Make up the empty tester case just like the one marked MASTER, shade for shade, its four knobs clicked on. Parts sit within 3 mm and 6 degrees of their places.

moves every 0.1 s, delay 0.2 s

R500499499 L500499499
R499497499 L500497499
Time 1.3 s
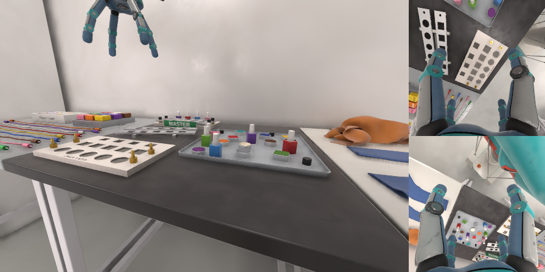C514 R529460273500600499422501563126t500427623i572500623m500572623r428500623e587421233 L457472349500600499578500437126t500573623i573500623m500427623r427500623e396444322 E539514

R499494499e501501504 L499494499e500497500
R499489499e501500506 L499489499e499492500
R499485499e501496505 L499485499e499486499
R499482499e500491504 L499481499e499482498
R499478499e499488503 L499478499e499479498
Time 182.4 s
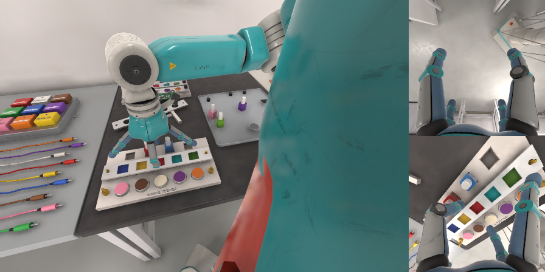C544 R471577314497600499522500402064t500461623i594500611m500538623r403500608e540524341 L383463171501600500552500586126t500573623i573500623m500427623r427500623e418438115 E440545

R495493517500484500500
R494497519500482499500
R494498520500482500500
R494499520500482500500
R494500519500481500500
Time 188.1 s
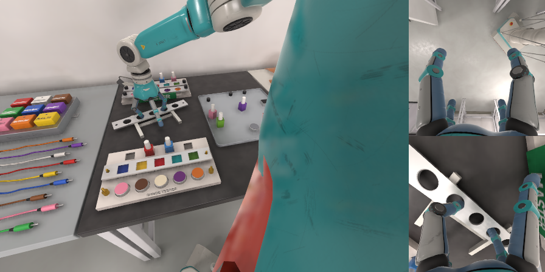C544 R454591372501600501586499552060t500463623i592500612m500536623r406500611e515506348 L383463171501600500552500586126t500573623i573500623m500427623r427500623e418438115 E440545

R501489499i498500501r505500504
R501483497m500482495r506500504
R503479492500501500500i497500502r506500504
R505477484500503500500i495500503r505500503
R509479473500504500500r505500503
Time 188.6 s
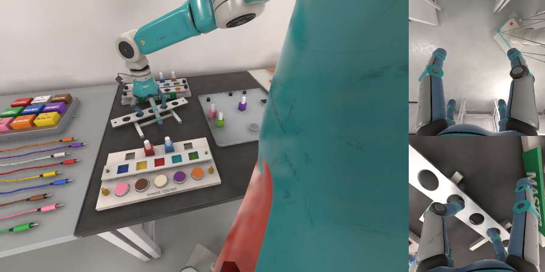C544 R454587372501600501586499552060t500464623i585500617m500537623r413500616e517504350 L383463171501600500552500586126t500573623i573500623m500427623r427500623e419438115 E440545

R513482463500505500500
R515486456500506500500
R515489453499506500500
R515491453499506500500e513508499
R515493454499506499500e510510497
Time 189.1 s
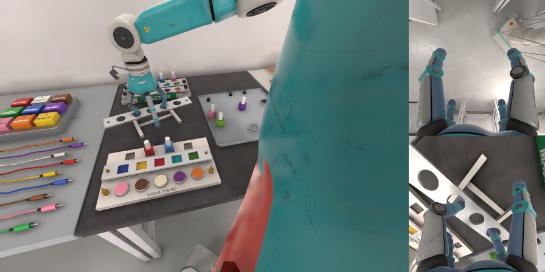C544 R459578356501600501590499544060t500464623i581500620m500537623r420500620e528501355 L383463171501600500552500586126t500573623i573500623m500427623r427500623e418438115 E440545

R515494454500506500500e506509497
R514495453500506500500
R515496453499506500500
R515496453499506500500
R515499453500507500500
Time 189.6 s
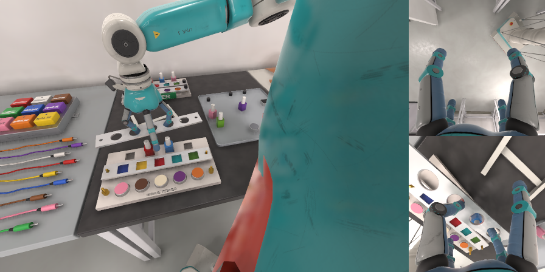C544 R466574330500600501594499534060t500464623i580500620m500537623r420500620e533505354 L383463171501600500552500586126t500573623i573500623m500427623r427500623e418438115 E440545

R514502453500507500500
R512506460500505500500
R509513472500504500500
R506515483
R503511493
